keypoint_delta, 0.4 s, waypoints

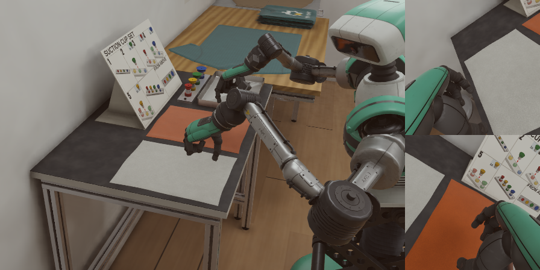R 117 634 1329, -3 99 -10, -93 1 37, 36, tips 15 12 124, 15 82 125, 6 44 74, -10 40 66, -21 39 60. L 26 631 998, 5 99 14, 96 0 -29, 35, tips 15 -12 125, 15 -82 125, 6 -43 74, -10 -40 66, -21 -39 60. Base. Camera 772, 2 50 87, 100 -4 0

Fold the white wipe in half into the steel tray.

R465498368506500497494499488t500500500i500500500m500500500r500499500l500500500 L498501500496501502505501500t500500500i500500500m500500501r500500500l499500500 B500500500
